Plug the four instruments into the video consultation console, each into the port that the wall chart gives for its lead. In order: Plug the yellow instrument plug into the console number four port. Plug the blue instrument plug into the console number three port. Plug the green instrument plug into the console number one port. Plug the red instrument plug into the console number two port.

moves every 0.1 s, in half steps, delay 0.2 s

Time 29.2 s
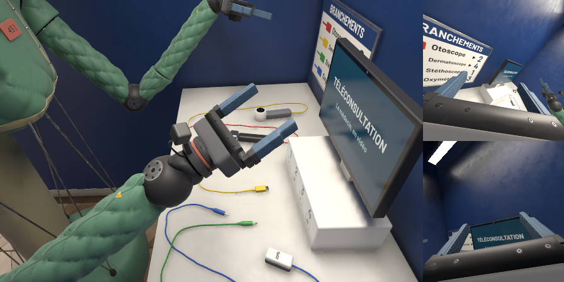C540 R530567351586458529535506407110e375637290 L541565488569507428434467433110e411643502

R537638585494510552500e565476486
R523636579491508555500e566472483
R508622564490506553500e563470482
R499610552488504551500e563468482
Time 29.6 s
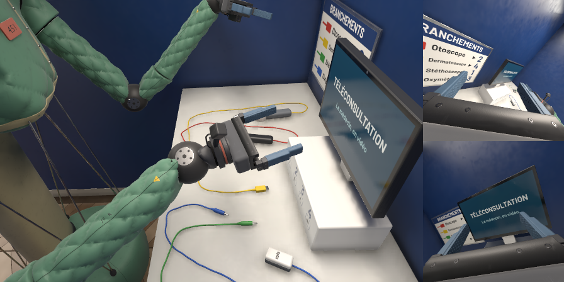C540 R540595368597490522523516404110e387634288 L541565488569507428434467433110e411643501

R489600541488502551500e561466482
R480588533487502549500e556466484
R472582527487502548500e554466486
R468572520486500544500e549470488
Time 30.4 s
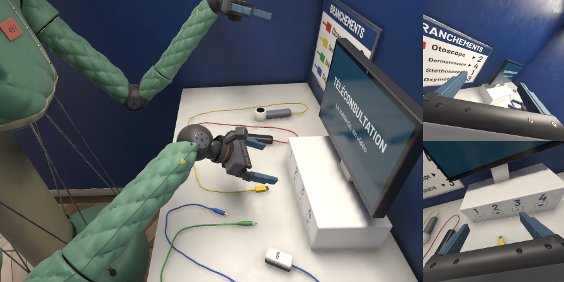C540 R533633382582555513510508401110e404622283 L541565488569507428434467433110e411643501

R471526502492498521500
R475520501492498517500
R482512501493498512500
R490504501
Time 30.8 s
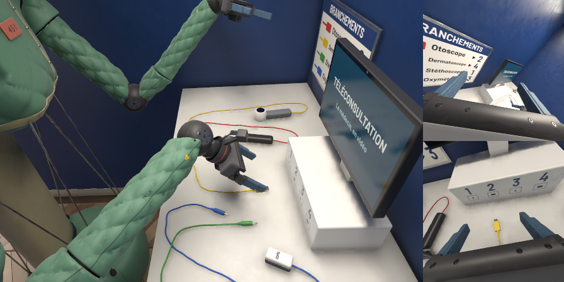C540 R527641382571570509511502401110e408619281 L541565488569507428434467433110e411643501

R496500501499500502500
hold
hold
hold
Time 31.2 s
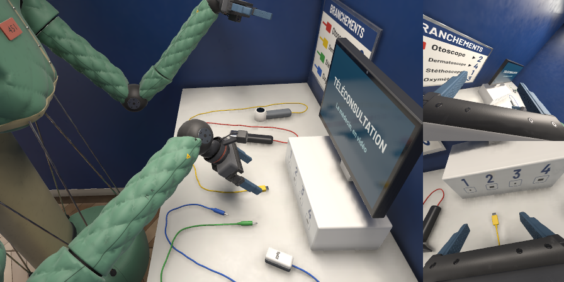C540 R525643382568573507511500401110e409619282 L541565488569507428434467433110e411643501

hold
R496494501
R494492502
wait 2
R499498502500500500460
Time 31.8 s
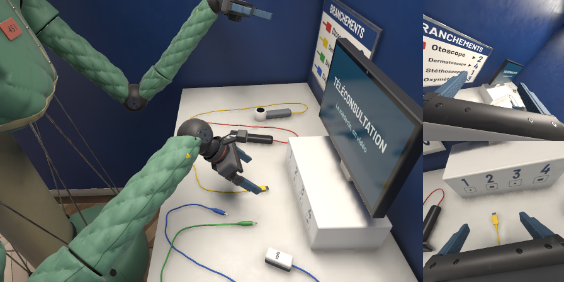C540 R525642382568573507511500401110e409619281 L541565488569507428434467433110e411643501

R503506503500500500460
R507514502500500500460
R509520502500500500460
R507520502500500500460
R507520504500500500461
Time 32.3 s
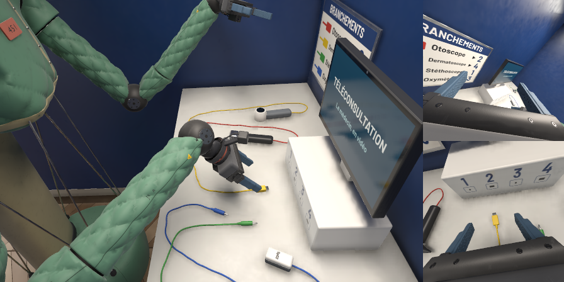C540 R526645382568573507511500401070e409620282 L541565488569507428434467433110e411643501

R507520504
R507520504
R509520502
R509520502
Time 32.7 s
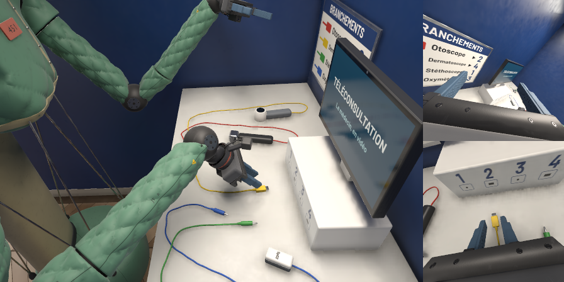C540 R528650383568573508511500401031e409621284 L541565488569507428434467433110e411643501

R509520502
R507520502
R507520502
R503510503
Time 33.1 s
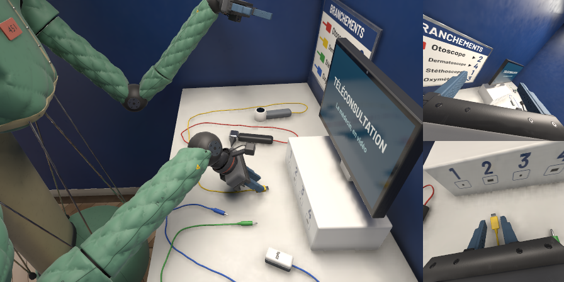C540 R531655383568573507511500401031e409623285 L541565488569507428434467433110e411643501

hold
R498496501
R498496501499500498469
hold
hold
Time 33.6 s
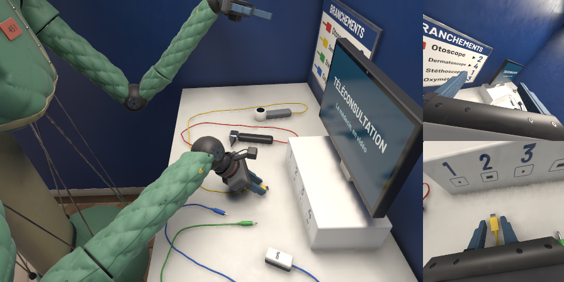C540 R532657383568573508511500401031e409623286 L541565488569507428434467433110e411643501

hold
hold
hold
hold
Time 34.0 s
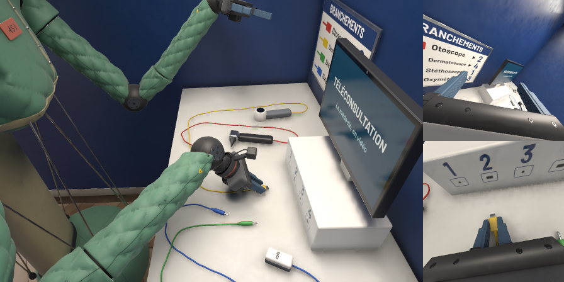C540 R532657383568573507511500401017e409623286 L541565488569507428434467433110e411643501

hold
R500480494
R506464484e511490495
R514452461500504500500e511478482
R518454441500506500500e506466471
R522464419500508500500e500458463
R523480408500508500500e491458461
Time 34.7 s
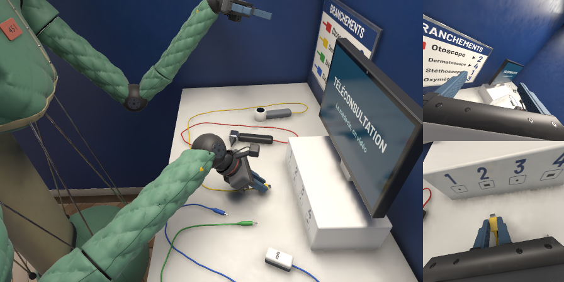C540 R534651378569573506509500400017e410618281 L541565488569507428434467433110e411643501

R522490404500510500500e489462463
R523492406500510500500e491464469
R524494424498510501500e499476482
R526494447e507488494
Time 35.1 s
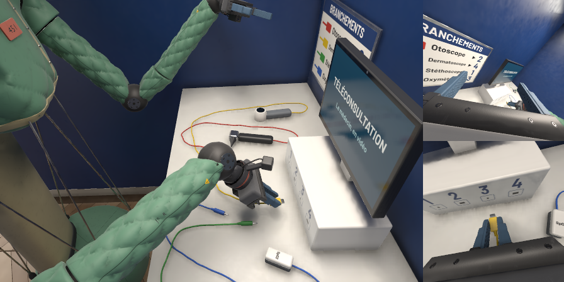C540 R539647358569573502503500400017e407609272 L541565488569507428434467433110e411643502

R528496469500504500500
R525500486
R516498497
R504498501
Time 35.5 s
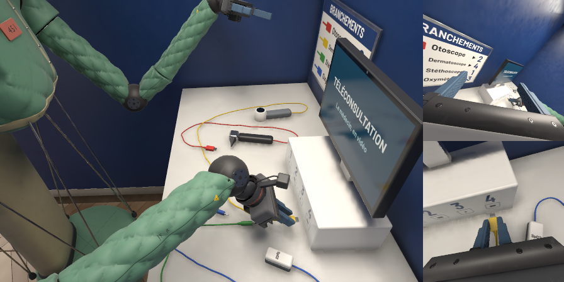C540 R545647348568573499499500400017e408607271 L541565488569507428434467433110e411643502

hold
hold
hold
hold
hold
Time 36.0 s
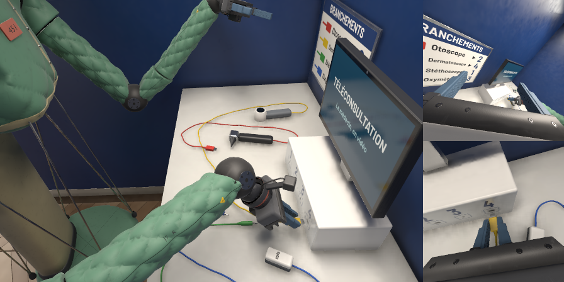C540 R547648348568573499499500400017e408607272 L541565488569507428434467433110e411643502

R504496501499500498500
R511494501
R511494501499500498500
R509496502
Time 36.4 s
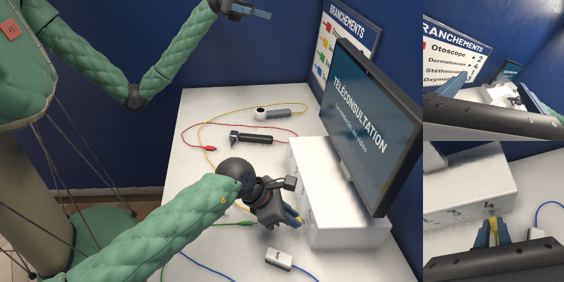C540 R549647348569573499499500400017e409607272 L541565488569507428434467433110e411643502

R509496502
R511496501
R513496501
R515496500
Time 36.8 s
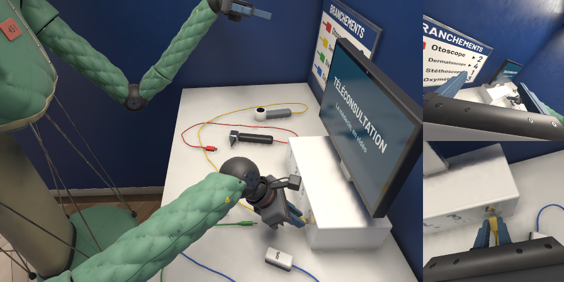C540 R550647348569573499499500400017e411608273 L540565488569507428434467433110e411643501

R516498499
R516498499
R513498501
R511498501
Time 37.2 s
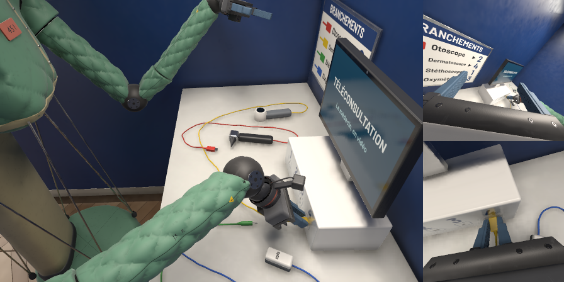C540 R551647348568573499499500400017e412608274 L541565488569507428434467433110e411643502

R506496500
R500496500
R498496501
R496496501
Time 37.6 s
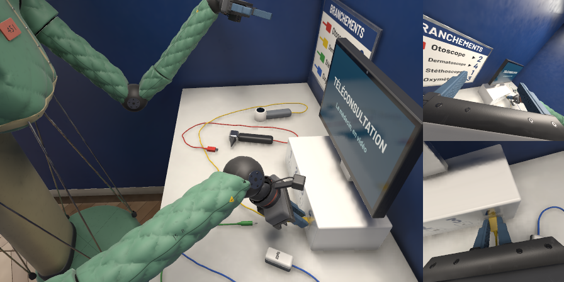C540 R551647348568573499499500400017e412608274 L541565488569507428434467433110e411643502

hold
hold
R496496501500500500515
hold
